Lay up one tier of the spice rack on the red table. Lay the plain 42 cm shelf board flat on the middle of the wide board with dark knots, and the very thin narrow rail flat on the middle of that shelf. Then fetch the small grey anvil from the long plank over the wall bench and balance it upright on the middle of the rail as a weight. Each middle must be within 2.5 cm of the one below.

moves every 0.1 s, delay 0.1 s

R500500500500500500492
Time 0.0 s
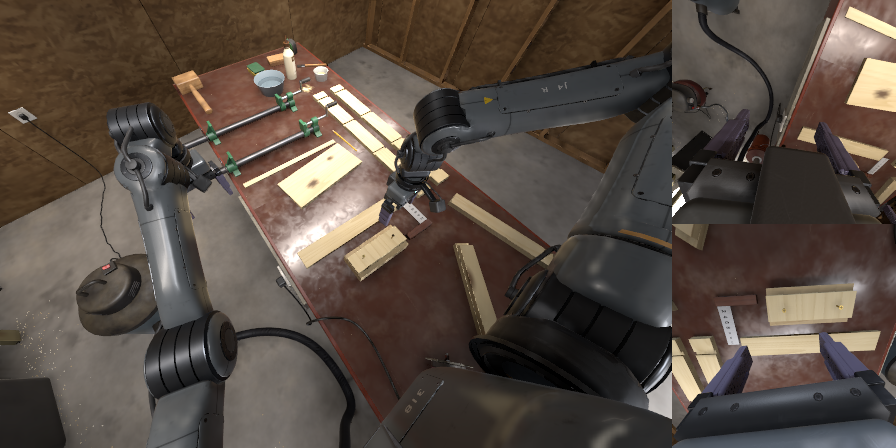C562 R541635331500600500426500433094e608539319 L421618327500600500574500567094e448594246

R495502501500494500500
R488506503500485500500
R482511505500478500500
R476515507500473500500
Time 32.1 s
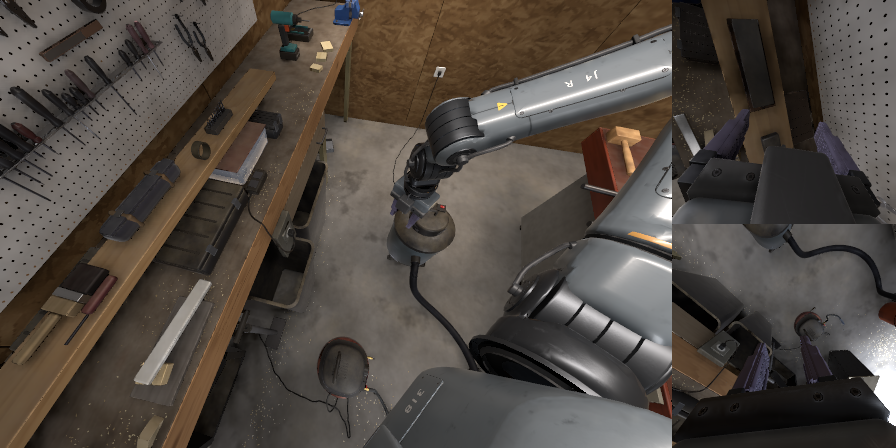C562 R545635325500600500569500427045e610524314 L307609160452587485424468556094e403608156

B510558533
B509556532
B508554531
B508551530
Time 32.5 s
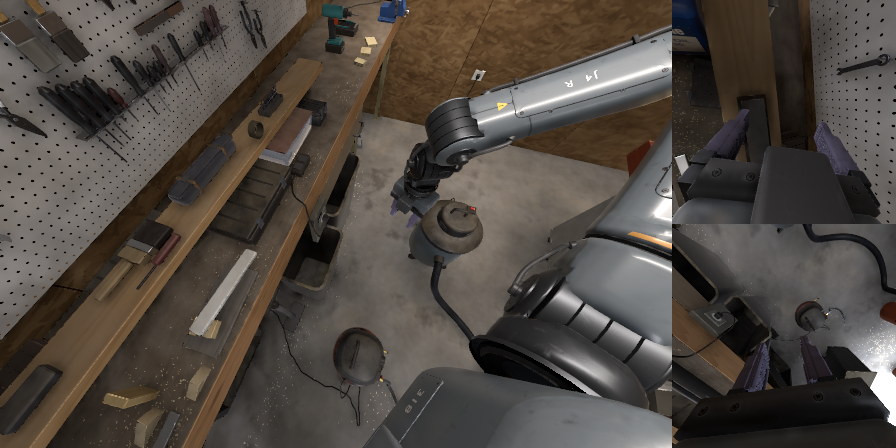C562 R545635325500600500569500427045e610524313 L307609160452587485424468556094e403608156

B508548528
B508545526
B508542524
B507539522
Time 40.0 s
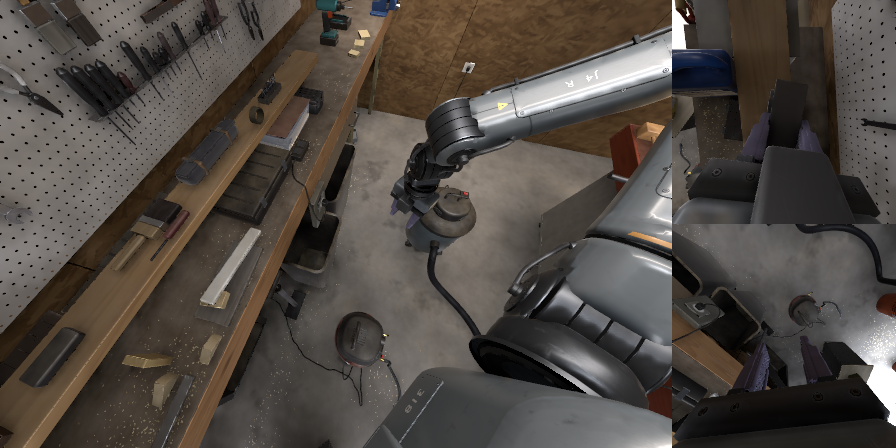C562 R545635325500600500569500427045e606524313 L304610151471590467416492554040e396598153

B459448440
B458447438
B456446437
B455445437
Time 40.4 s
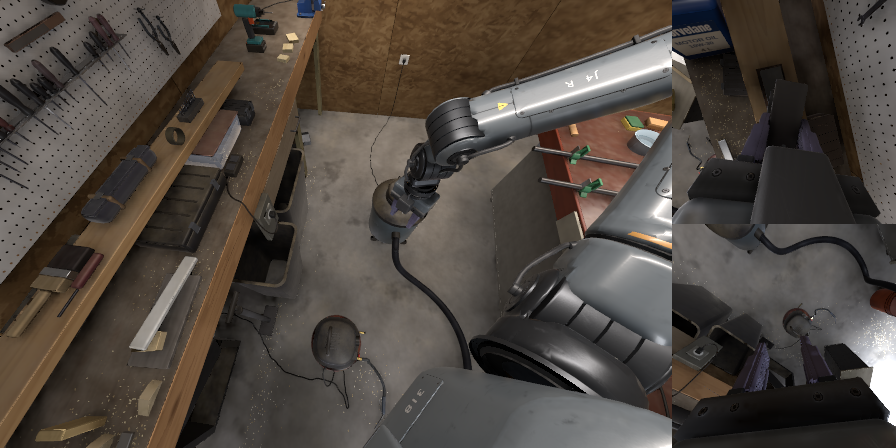C562 R545635325500600500569500427045e606524313 L304610152471590467416492554040e396598153

B456445436
B456446436
B456446437
B457447439
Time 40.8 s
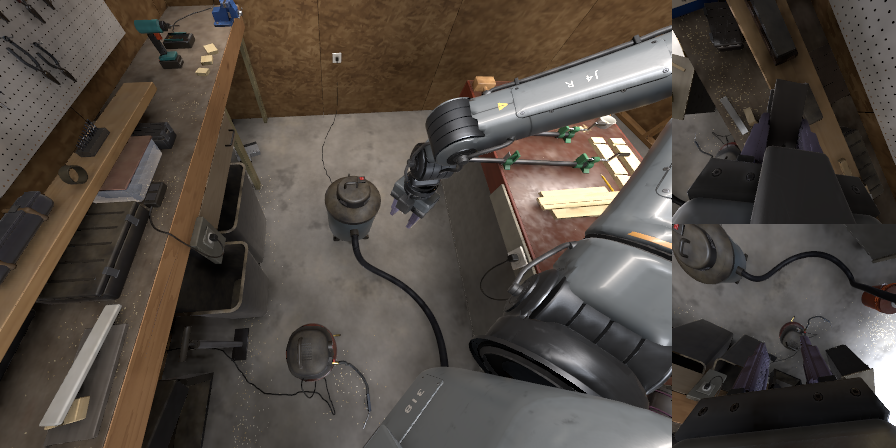C562 R545635325500600500569500427045e606524313 L304610152471590467416492554040e396598153

B459448440
B461450442
B462452445
B464455449
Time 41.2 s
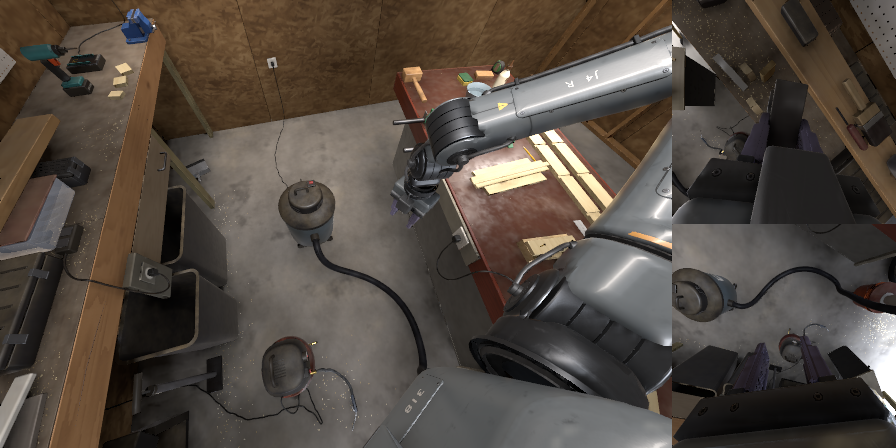C562 R545635325500600500569500427045e606524313 L305610152471590467416492554040e396598153

B467459453
B471462456
B474465460
B477469465
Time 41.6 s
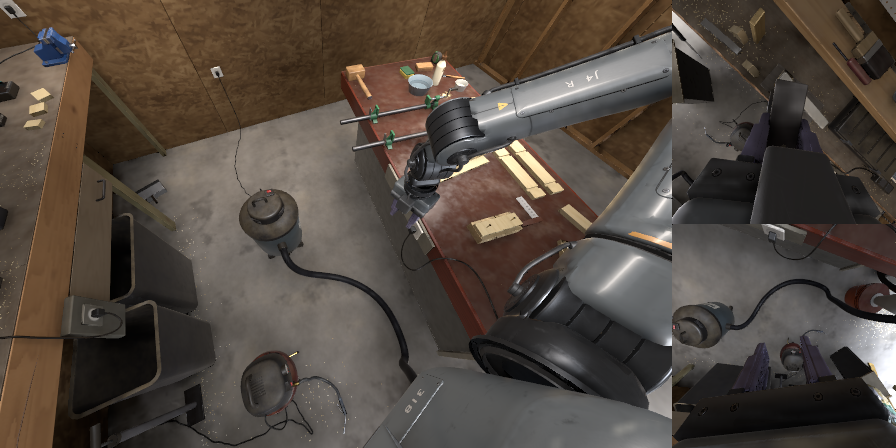C562 R545635325500600500569500427045e606524313 L305610151471590467416492554040e396598153

B480474470
B483479476
B487483481
B491488487
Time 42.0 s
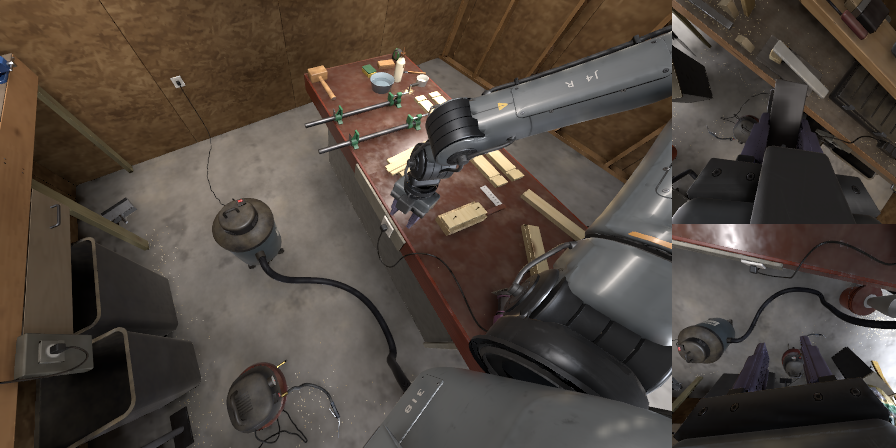C562 R545635325500600500569500427045e606524313 L305610152471590467416492554040e396598153

B495493492
hold
B502496496
B506491491
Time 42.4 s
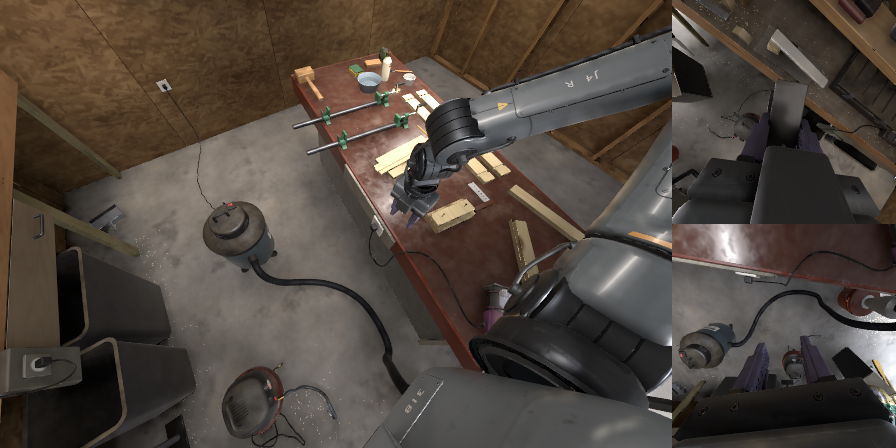C562 R545635325500600500569500427045e606524313 L305610151471590467416492554040e396598153

B508484484
B511479479
B513473473
B516468468
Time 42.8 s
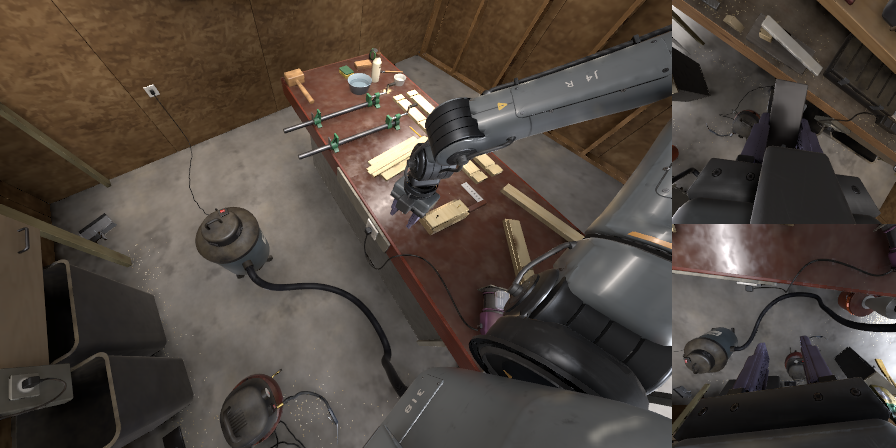C562 R545635325500600500569500427045e605524313 L305610151471590467416493554040e396598153

B518463463
B520459459
B522454454
B524450450
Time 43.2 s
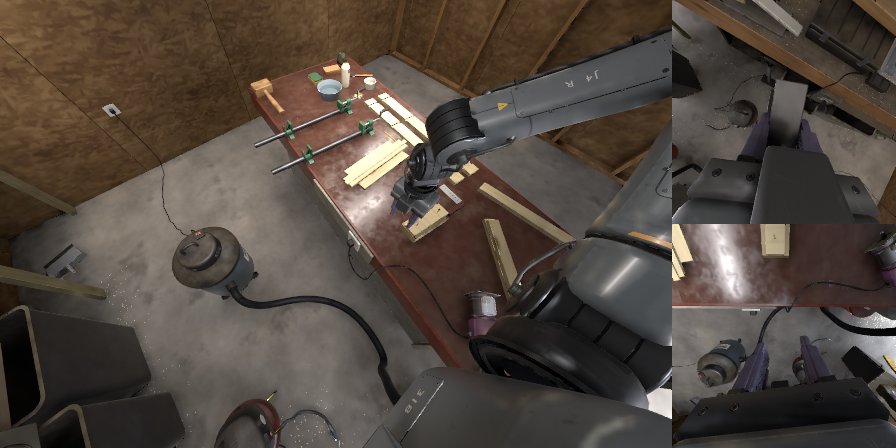C562 R545635325500600500569500427045e606524313 L304610151471590467416492554040e396598153

B525447447
B526444444
B527442442
B529439439
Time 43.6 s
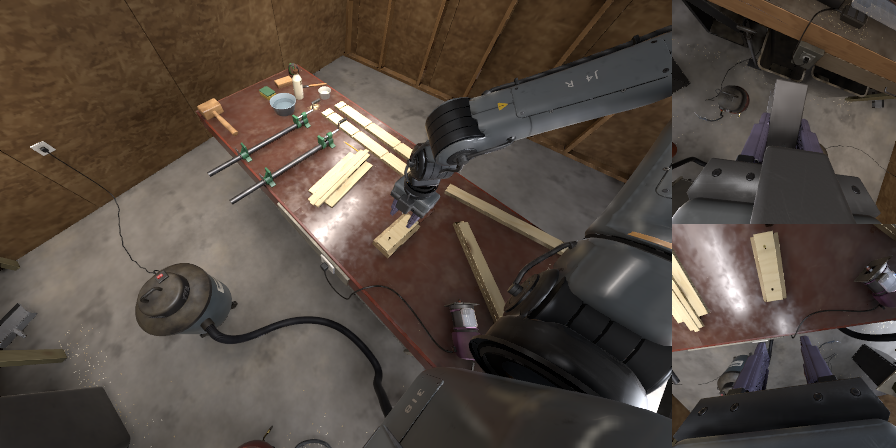C562 R545635325500600500569500427045e606524313 L304610151471590467416493554040e396598153

B529437438
B529436437
B530436437
B530436436
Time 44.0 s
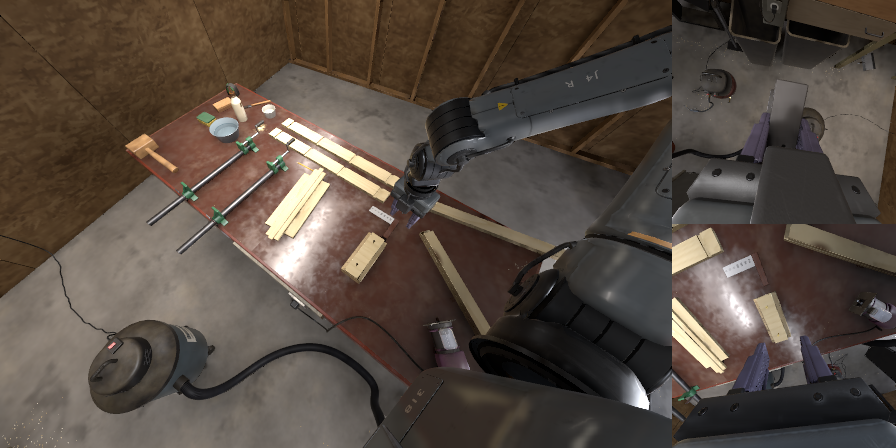C562 R545635325500600500569500427045e606524313 L304610152471590467416492554040e396598153

B529437437
B528438438
B528440440
B528442442
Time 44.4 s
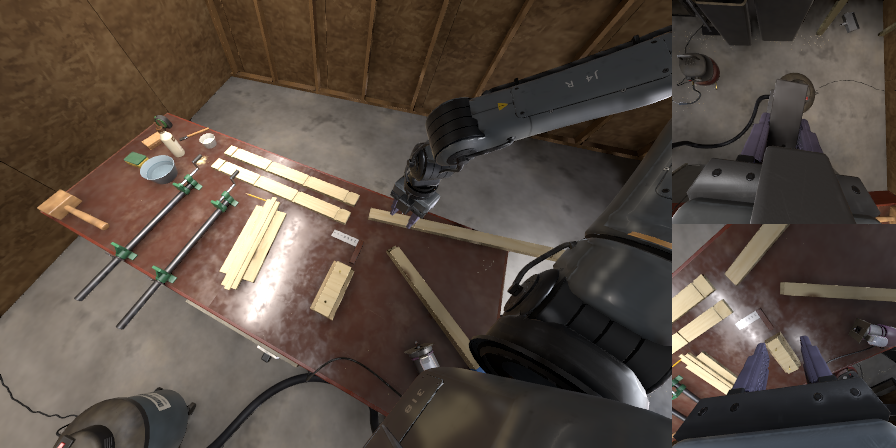C562 R545635325500600500569500427045e606524313 L304610152471590467416492554040e396598153

B526445445
B525448448
B523451451
B522455455
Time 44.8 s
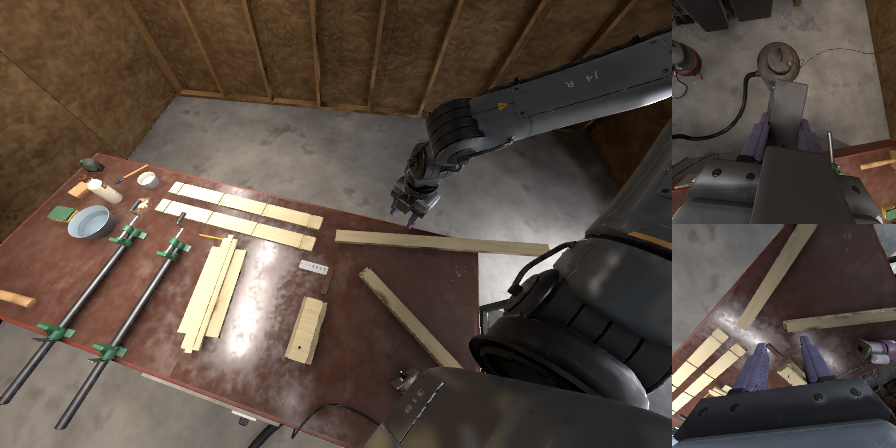C562 R545635325500600500569500427045e606524313 L305610152471590467416492554040e396598153

B520460459
B517465464
B515470469
B513475475
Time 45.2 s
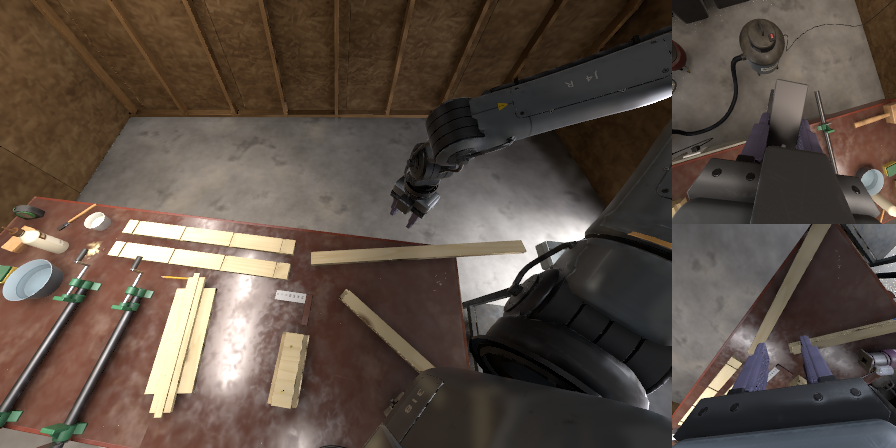C562 R545635325500600500569500427045e606524313 L305610152471590467416492554040e396598153

B510480480
B507486486
B504492492
B502497497
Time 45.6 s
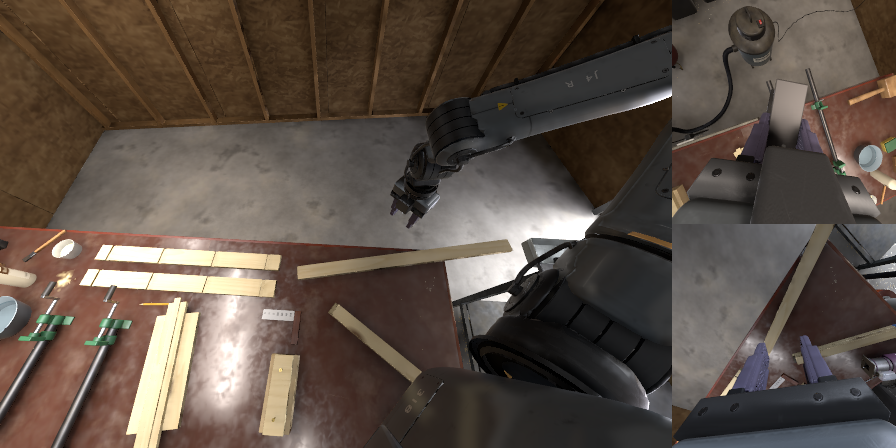C562 R545635325500600500569500427045e606524313 L305610152471590467416492554040e396598153

hold
hold
hold
hold
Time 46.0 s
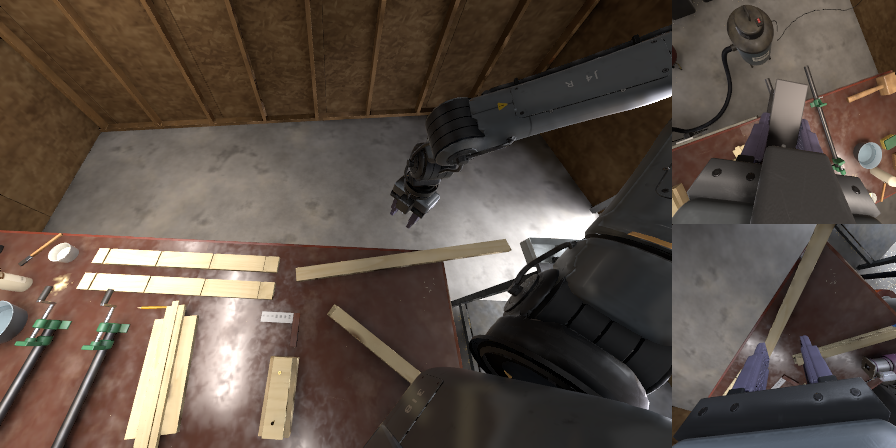C562 R545635325500600500569500427045e606524313 L305610151471590467416492554040e396598153

L505505509
L512516519
L518528528500498500500
L521532532501495500500
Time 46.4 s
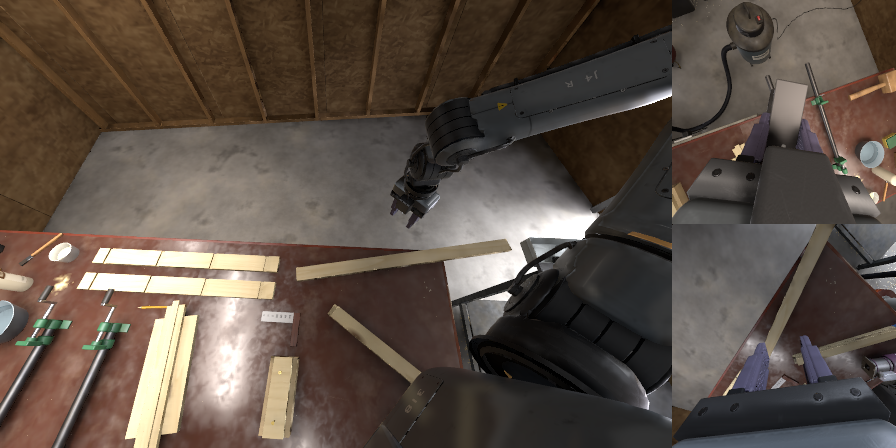C562 R545635325500600500569500427045e606524313 L307615155471590467416492554040e397601152

L523535534502492499500e513526503
L524537535502491498500e516530508
L524537535502490499500e516528511
L524535536502488499500e515525514
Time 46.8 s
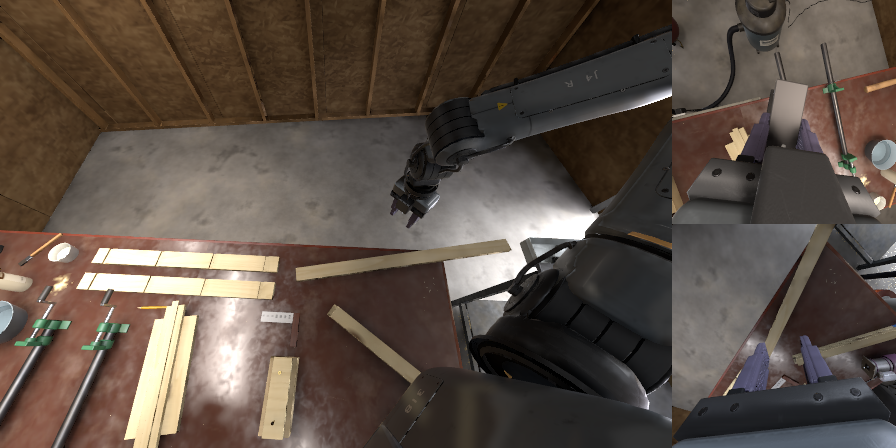C562 R545635325500600500569500427045e605524313 L318632170477591467410493544040e403613154

L525535536502487498500e514523517
L525535536502487498500e513520518
L525535536501487499500e512517519
L525535537501486498500e510513520
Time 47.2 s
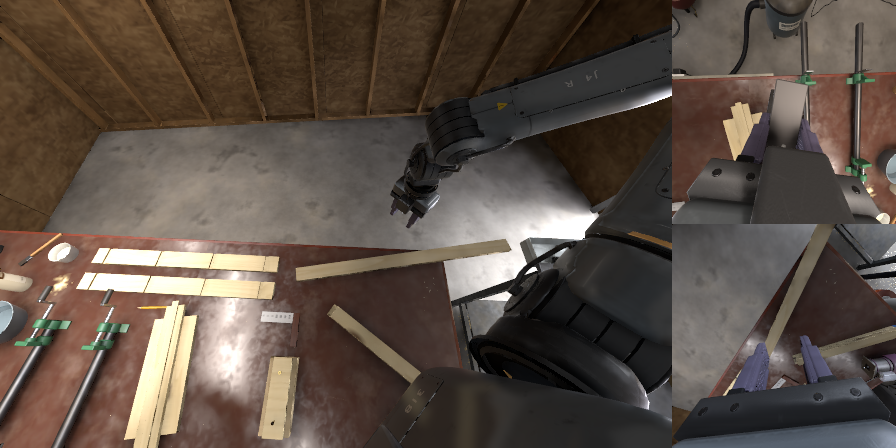C562 R545635325500600500569500427045e605524313 L330651186486593466404495526040e410624161

L525534538501486498500e508510522
L525533538500487498500e508508523
L525532538500489499500e508506524
L525532538500490499500e509506526
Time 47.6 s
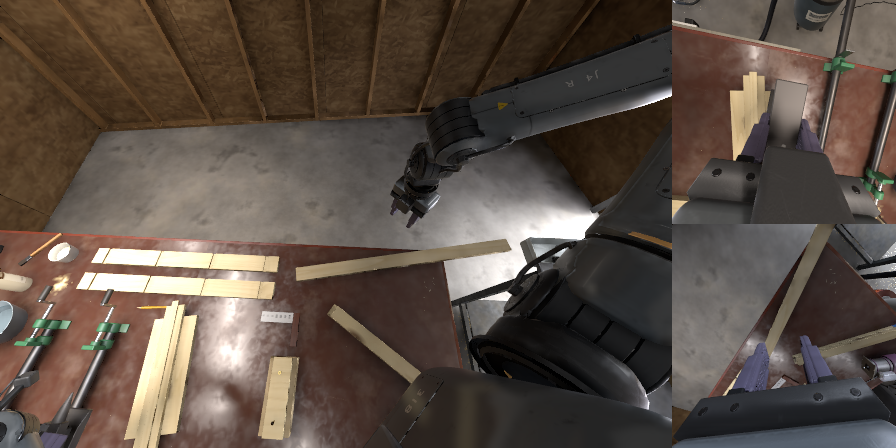C562 R545635325500600500569500427045e606524313 L341669203496594466400498505040e415630171

L525534538500491498500e510506529
L524535536499493499500e511505531
L518537528499496500500e512504529
L512539519
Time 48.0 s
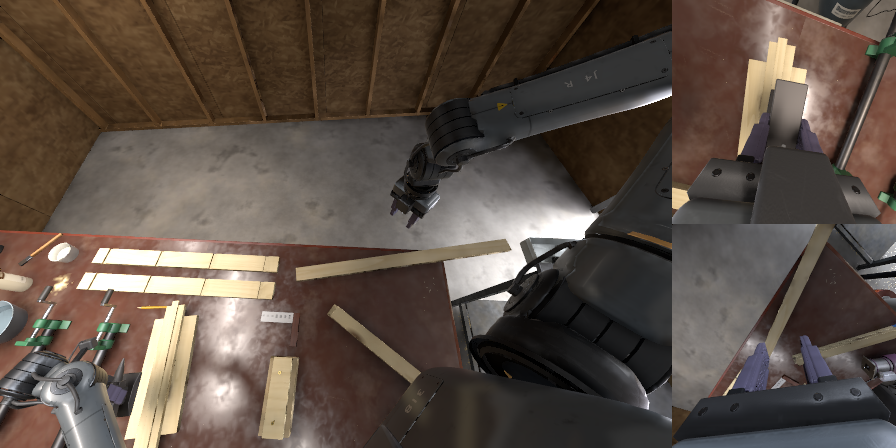C562 R545635325500600500569500427045e605524313 L353686219503594466400500491040e420633183

L506532510
L501521505
L497510501
L497504501
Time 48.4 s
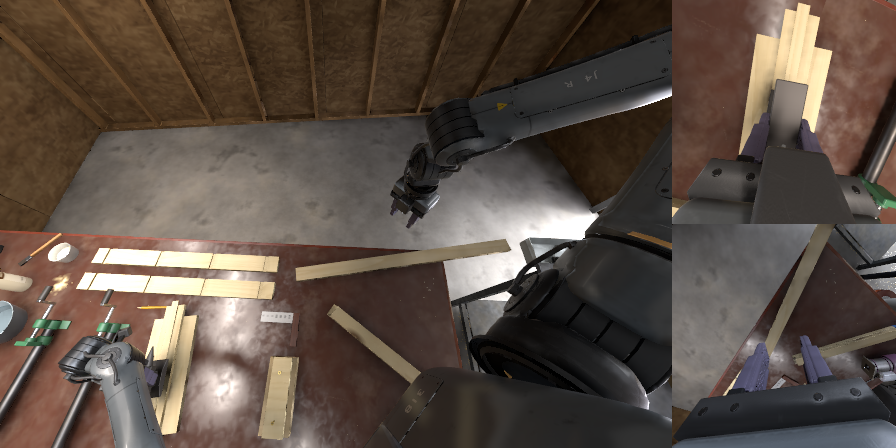C562 R545635325500600500569500427045e605524313 L357703225504594466401500490040e425634193

L498499501
L499496501
hold
hold
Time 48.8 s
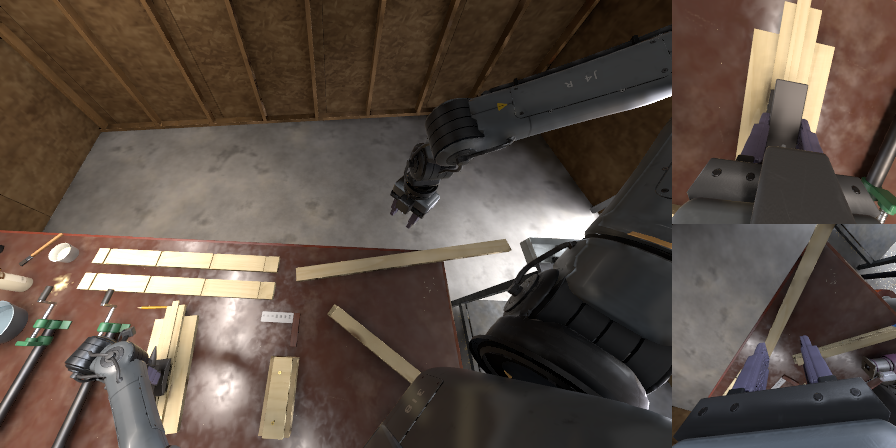C562 R545635325500600500569500427045e606524313 L357705225503594466401500490040e425633194

L499500500500500499526
hold
hold
hold
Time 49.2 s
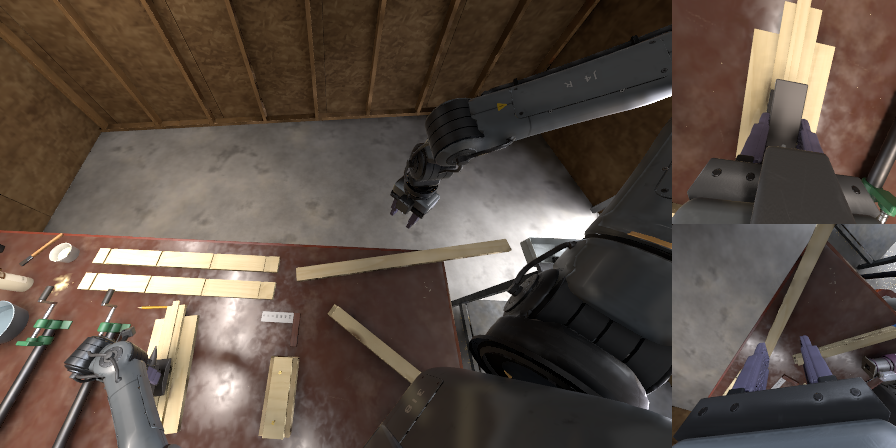C562 R545635325500600500569500427045e606524313 L357705225504594466401501490048e425633194

hold
hold
L500495501
L500484503
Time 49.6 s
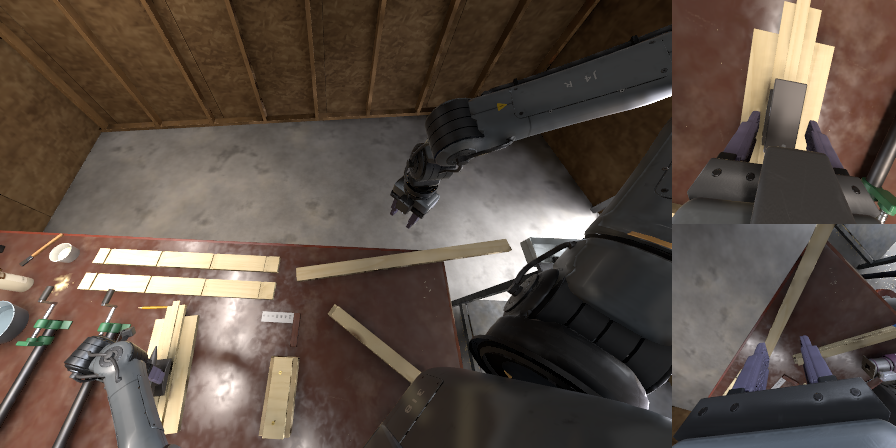C562 R545635325500600500569500427045e606524313 L357705225504594466401501490066e425633194

L499473506501500500500
L499466509503500500500
L498462511506500501500
L498461511508500501500
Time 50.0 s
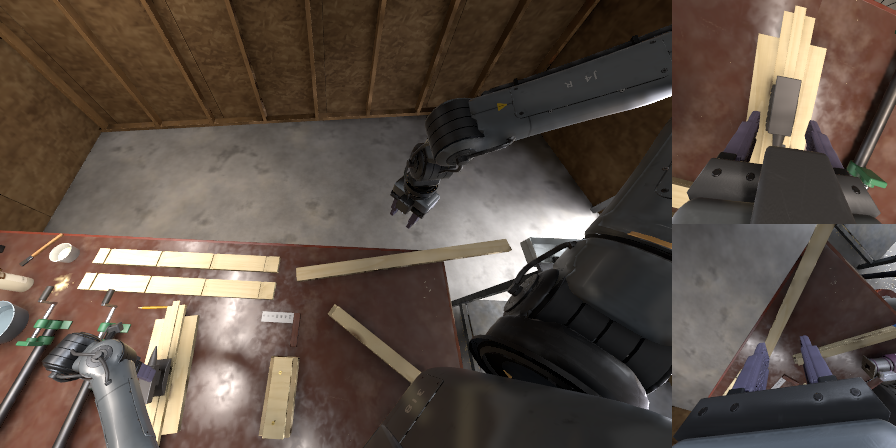C562 R545635325500600500569500427045e606524313 L356692228503595469401500490066e423633191

L499466509509500500500
L499475507508500500500
L500485504505500500500
L500494502502500500500
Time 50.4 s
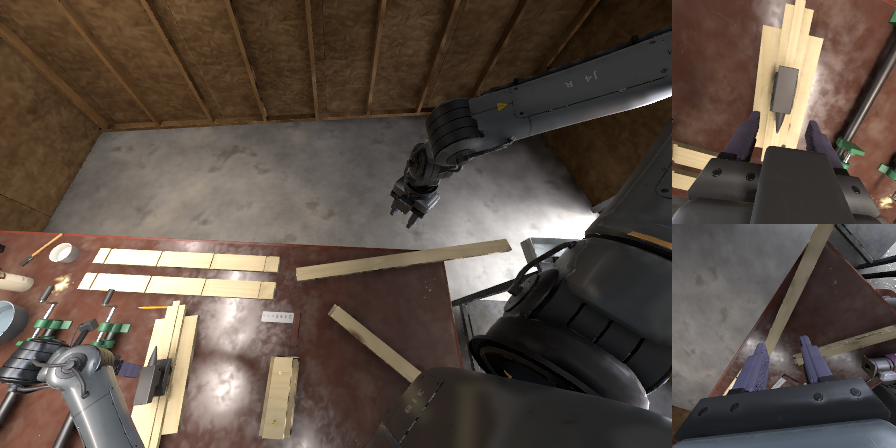C562 R545635325500600500569500427045e606524313 L356679232502598482400501490066e422633188

hold
hold
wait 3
L501501500
hold
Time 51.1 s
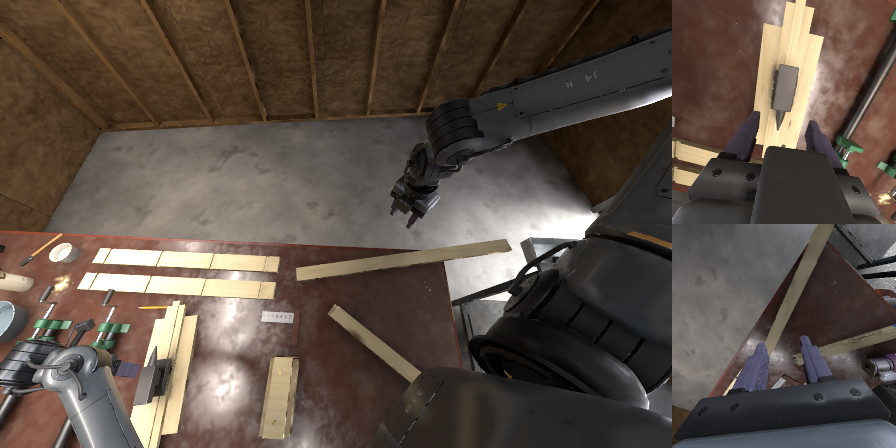C562 R545635325500600500569500427045e606524313 L356678232502598482400501490066e422633187

L501501500
hold
hold
hold
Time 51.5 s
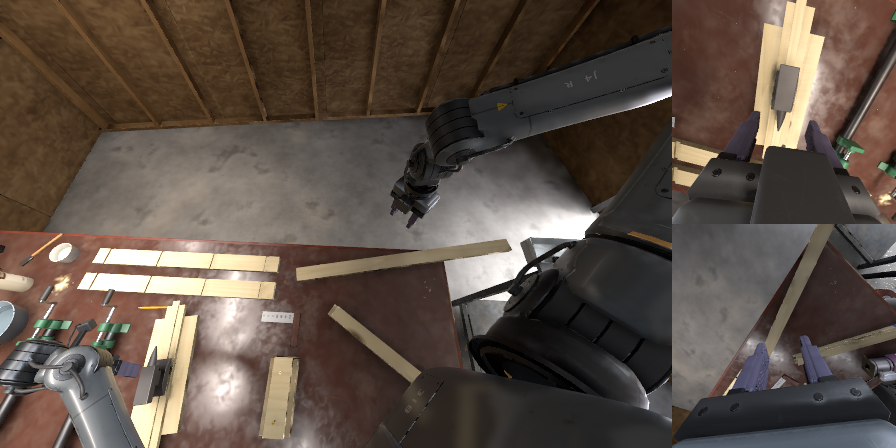C562 R545635325500600500569500427045e606524313 L356678232502598482400501490066e423634187

hold
hold
hold
hold
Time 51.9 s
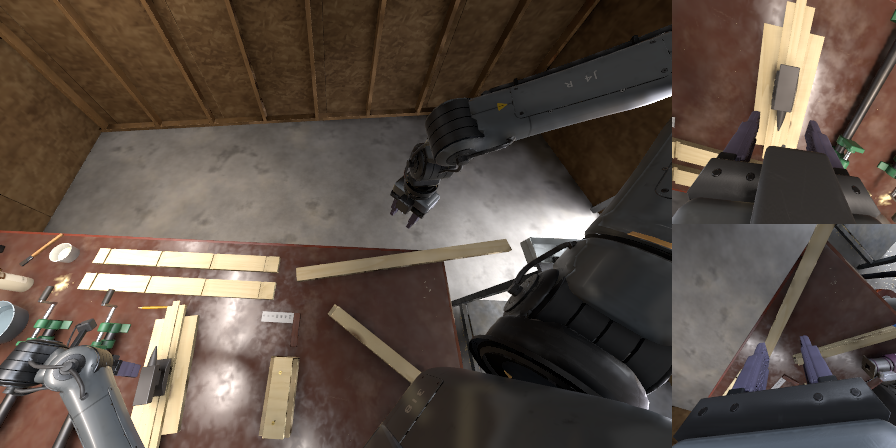C562 R545635325500600500569500427045e606524313 L356678232502598482400501490066e423634187

done
